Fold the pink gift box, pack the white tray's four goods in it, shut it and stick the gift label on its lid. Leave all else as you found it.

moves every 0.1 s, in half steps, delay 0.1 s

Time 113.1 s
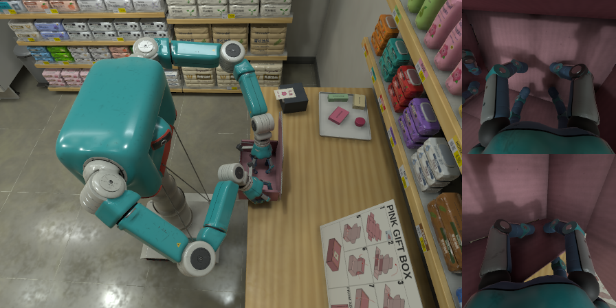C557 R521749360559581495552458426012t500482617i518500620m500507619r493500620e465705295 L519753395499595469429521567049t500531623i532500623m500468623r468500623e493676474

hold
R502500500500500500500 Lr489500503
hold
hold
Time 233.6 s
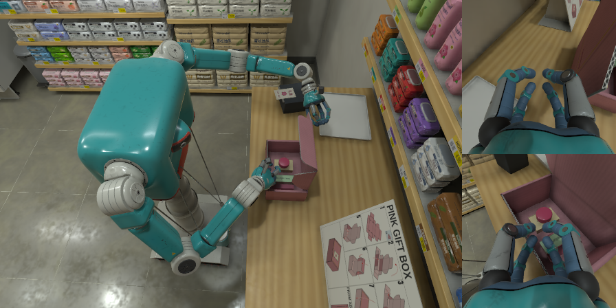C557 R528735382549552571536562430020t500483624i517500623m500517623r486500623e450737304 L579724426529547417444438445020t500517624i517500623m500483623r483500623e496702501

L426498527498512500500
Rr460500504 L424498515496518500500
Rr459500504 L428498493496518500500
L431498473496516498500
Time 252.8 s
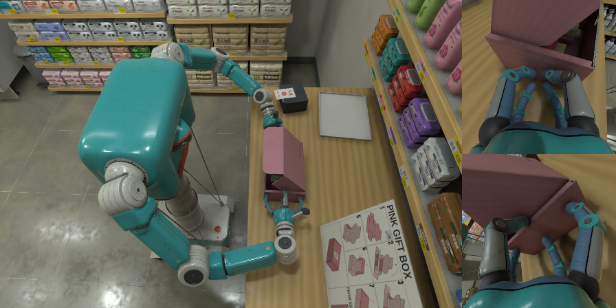C557 R536745356508533594496594467035t500468623i559500623m500517623r438500622e460727295 L539749422528544415442437449019t500515622i517500623m500483623r483500623e473714518

R497520508i502500501r504500502 Lt500513504
R497516508t500508499r505500503
R497514508t500514497i503500501r507500504 Lt500514505
Rt500521495r508500503
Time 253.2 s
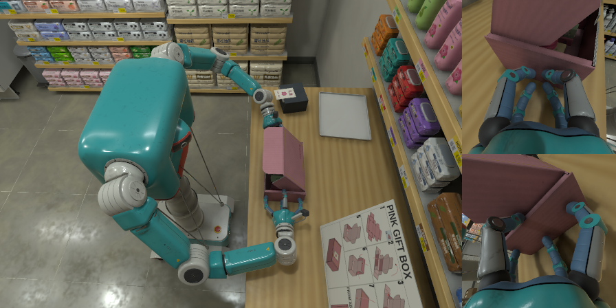C557 R536747356508532595497595469042t500461624i560500624m500517623r439500623e461728296 L539749422528544415442437449019t500515622i517500623m500483623r483500623e473714518

Rt500526493i499500500 Lt500515505
Rt500529490r509500501
hold
hold
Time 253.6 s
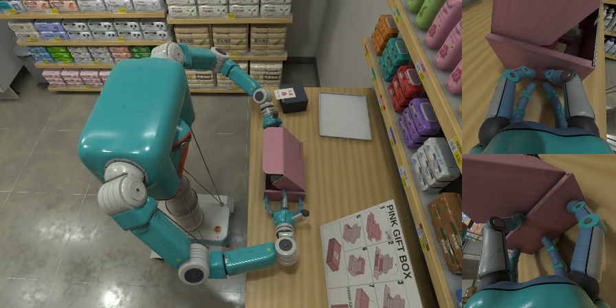C557 R536746356507531595498595469039t500464624i561500623m500517623r441500624e461727296 L539749422528544415442437449019t500516623i517500623m500483623r483500623e473714518

Rt500505499i498500500r498500499
Rt500508499i497500500r496500498 L498492502500502500500t500522504i506500500m500494500r494500500
Rt500512498i496500499r494500497 L495486524502500500500t500533501i515500500m500485500r485500500
Rt500519496i496500499r494500498 L493470541506498503500t500542497i522500500m500478500r478500500
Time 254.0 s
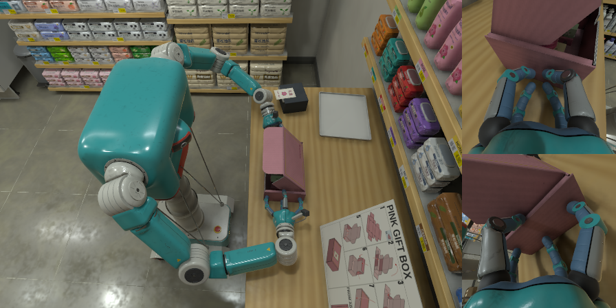C557 R536747356507531595497595469041t500462624i560500623m500517623r441500623e461728296 L539748423527544415442437449028t500522624i519500623m500481623r481500623e472713520

Rt500525494 L490446551513496506500t500538494i521500500m500479500r479500500
Rt500528492r500500501 L488420551521494507500t500519495
L487394543527488509500t500492501i508500500
Rt500505499i504500502r506500503 L485376526532482514500t500482503
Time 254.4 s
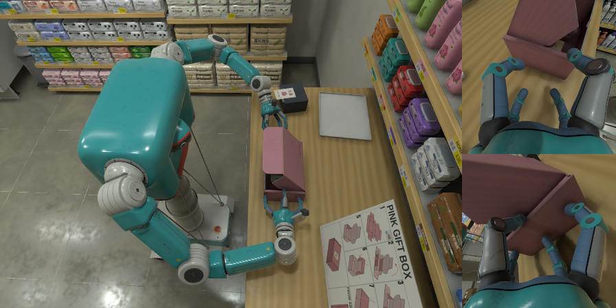C557 R536746357508531595498595469038t500465624i557500622m500517623r436500621e461728296 L536735434529556422447442439089t500562620i540500623m500460624r460500623e473694531

R497518506496500503500t500507498i502500502r510500504 L484372500538474521500t500483503
Rt500509497r513500504 L487376478539466525500
Rt500516495i502500501r515500503 L489390460537456527500
Rt500523492i502500500r514500501 L489410444535450529500
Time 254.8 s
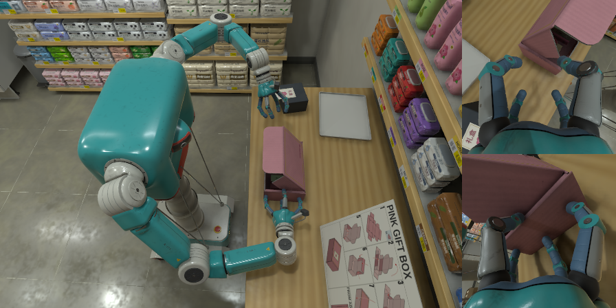C557 R536747357507531595497595469042t500461624i559500624m500517623r441500624e461728296 L533708433532579448471457415072t500543623i542500623m500458623r458500623e489674524

Rt500528490r509500500 L492438418529444526500
L493464394521440525500
L494478374513438522500
L493486364510440517500
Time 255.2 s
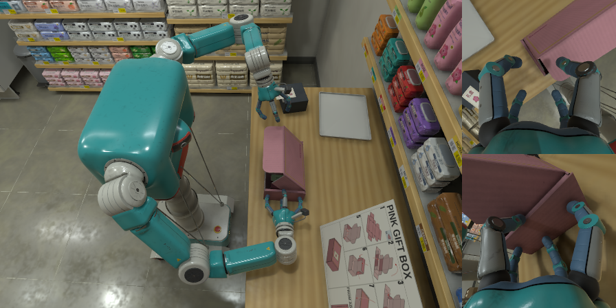C557 R536746357507531595497595469038t500465623i561500624m500517623r446500624e461728296 L531697414530593480517474405071t500543623i543500623m500458623r458500623e510664490

L490498368505448511500
Rt500504501i498500499r492500498 L489508380500458504500
Rt500506501r486500497 L487520394498466500500
Rt500510501i498500498r483500496 L487526408498472498500
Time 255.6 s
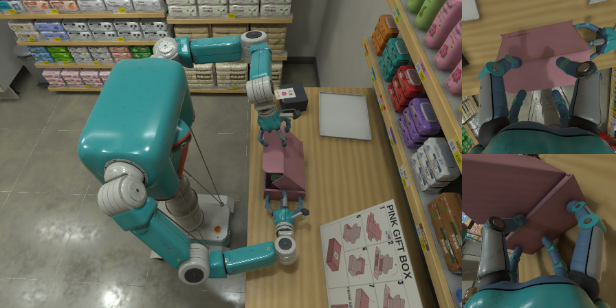C557 R536746357507531595497595469040t500463624i560500623m500517623r444500624e461728296 L529698387529596495552479417071t500543623i543500623m500458623r458500623e513661458

Rt500518499i499500500r494500499 L492520438498484498500
Rt500525495r503500501 L495508473498494498500
Rt500530490i501500501r507500502
Rt500530488
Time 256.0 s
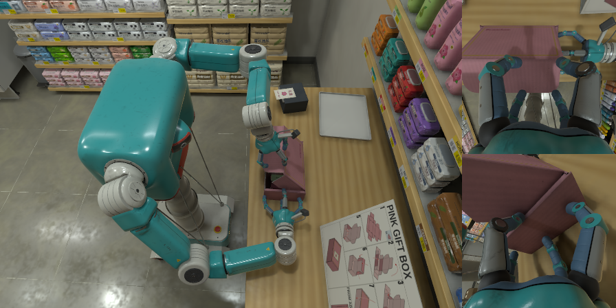C557 R536746357508531595497595470039t500464626i559500623m500517623r436500622e461728296 L527701376531595498561478423071t500543623i543500623m500458623r458500623e511661449

R500498500500500500500t500528488 L500498500500500500500
R500502498t500527487r502500500
Rt500522487i499500500
Rt500513491 L500498500
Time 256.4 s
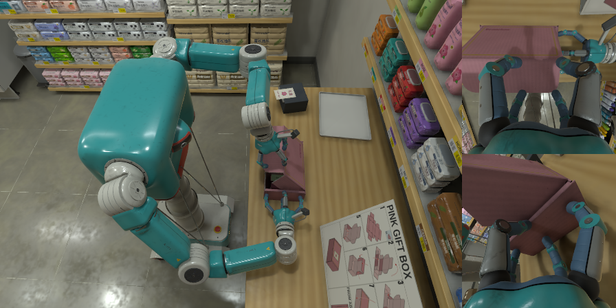C557 R536744357508529595498596471027t500476621i560500623m500517623r440500623e461728296 L527701376531595498561478424071t500543623i543500623m500458623r458500623e511661449

Rt500507495
Rt500500499i498500500
R498518498t500495502
R498526500t500492504i499500500 L500498500
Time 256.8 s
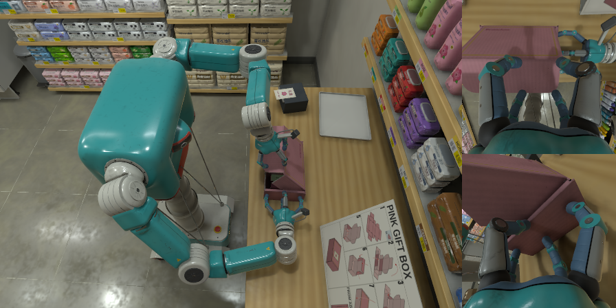C557 R536746357508530595498596470033t500470621i559500623m500517623r440500623e461728296 L527702375531595498561478423071t500543623i543500623m500458623r458500623e511661449

R498522502t500495504
Rt500500503i501500500
Rt500508502
Rt500514499
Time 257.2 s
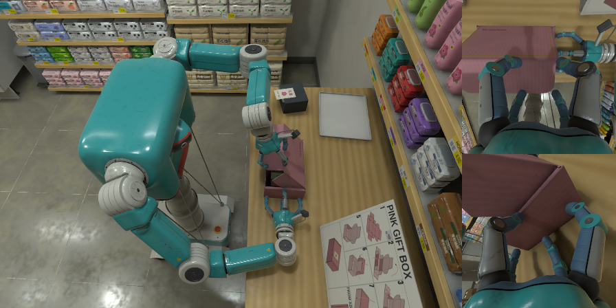C557 R536748357508530595497595470042t500461626i559500623m500517623r440500623e461728297 L527702375531595498561478423071t500543623i543500623m500458623r458500623e511661449

R498498500500500500500t500520495
Rt500524490
Rt500520490
Rt500518490
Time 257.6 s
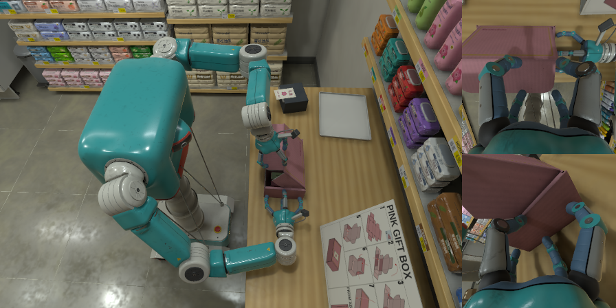C557 R536747357508529596498596471035t500468624i559500623m500517623r440500623e461728297 L527701376531595498561478423071t500543623i543500623m500458623r458500623e511661449

Rt500517489
Rt500518489
Rt500518492
R499514496t500518495
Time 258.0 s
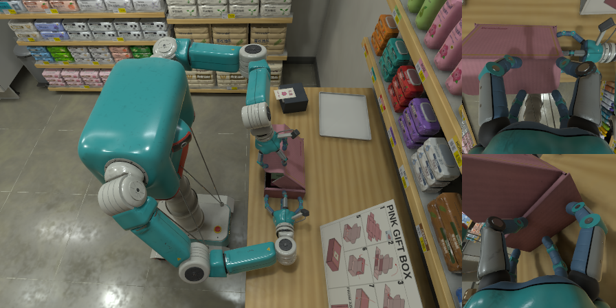C557 R536747357508528596498596472034t500469620i559500623m500517623r440500623e461728297 L527701376531595498561478423071t500543623i543500623m500458623r458500623e511661449

Rt500516499
Rt500514502
Rt500514502
hold
